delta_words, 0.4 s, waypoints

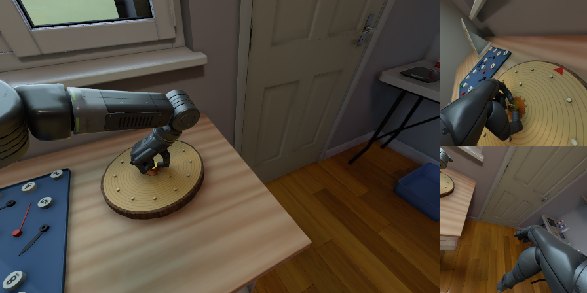R 388 101 93, 0 100 0, 5 0 100, 96, tips 15 -12 123, 21 106 124, 4 106 125, -13 107 122, -28 104 102. L -199 428 396, 0 100 -1, 99 0 13, 10, tips 18 -29 106, 18 -64 108, 7 -43 66, -10 -40 58, -21 -40 53. Base. Head 3 29. Camera 463, -1 66 76, 100 1 0

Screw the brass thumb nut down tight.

R left 1 tipaway 0 L left 4 down 1 away 1 cw 49 close 10t500493497i502510495m500499497r500499499l500499499 B500500500 E500500
